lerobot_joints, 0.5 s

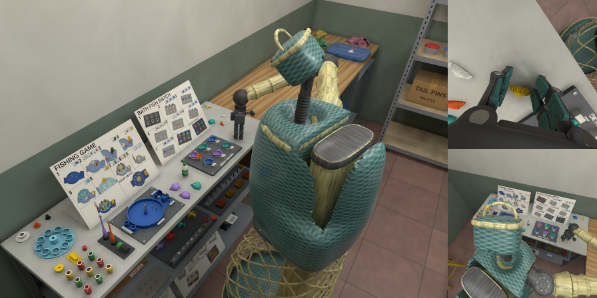R joints 103 59 62 126 -94 -73 20, 580 -249 26, 0 0 -100, -72 70 0, 47. Torso joints 623. Camera -512 903 1137, 57 -55 -61, -67 -74 3
{"j1.pos": 103.3, "j2.pos": 59.3, "j3.pos": 62.2, "j4.pos": 126.3, "j5.pos": -94.2, "j6.pos": -72.8, "j7.pos": 20.3, "grip.pos": 42, "t1.pos": 622.8}

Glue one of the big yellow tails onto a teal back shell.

{"j1.pos": 107.3, "j2.pos": 53.8, "j3.pos": 66.1, "j4.pos": 127.8, "j5.pos": -87.8, "j6.pos": -76.0, "j7.pos": 36.2, "grip.pos": 37, "t1.pos": 622.9}
